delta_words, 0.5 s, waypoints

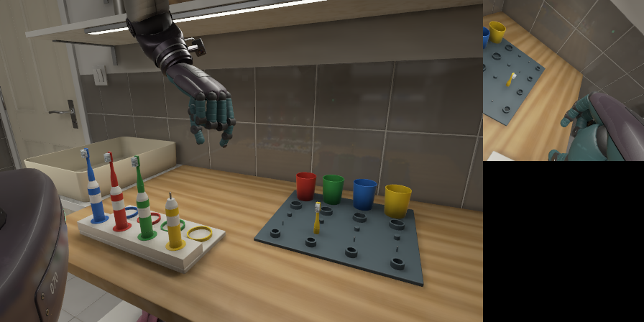R -58 108 498, 0 100 0, 86 0 -52, 22, tips 15 21 124, 15 73 125, 6 43 74, -10 41 66, -21 39 59. Base. Camera 351, -1 29 96, 100 3 0

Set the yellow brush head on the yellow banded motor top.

R right 173 down 51 away 30 tipaway 0 close 1t500500500i499501500m500500500r500500500l500500500 B500500500
